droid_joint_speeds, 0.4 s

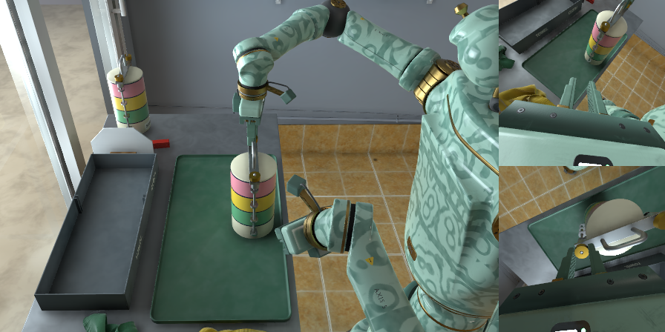R joints 121 42 -106 96 -108 106 -154, 517 -223 242, 0 0 -100, 15 99 0, 24. L joints 77 53 -56 129 104 -78 -147, 458 102 261, 34 -62 -71, -88 -48 0, 22. Torso joints 290. Base. Camera 545 688 906, -2 -77 -64, -100 2 0

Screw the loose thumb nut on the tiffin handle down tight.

[-0.11, 0.02, 0.15, 0.00, -0.14, 0.12, 1.97, 1.00, 0.00, 0.00, 0.00, 0.00, 0.00, 0.00, 0.00, 0.80, 0.000, 0.000, 0.000, 0.000]
